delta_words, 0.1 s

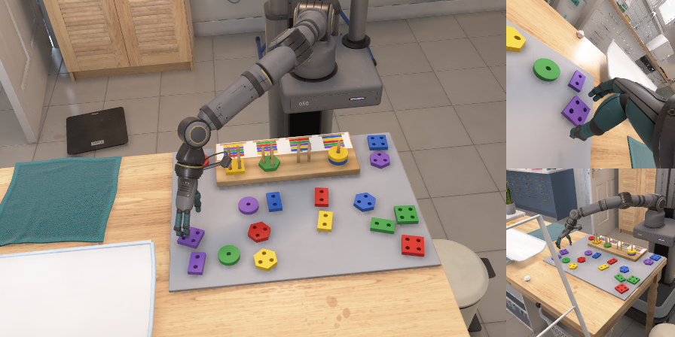R -196 1000 837, 0 100 1, -32 1 -95, 66, tips 12 0 104, 18 78 105, 4 79 105. Base. Camera 1813, -4 70 71, 100 5 0

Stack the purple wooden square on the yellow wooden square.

R left 6 down 19 near 12 cw 2 close 1t500500500i500500500m500500500 B500500500
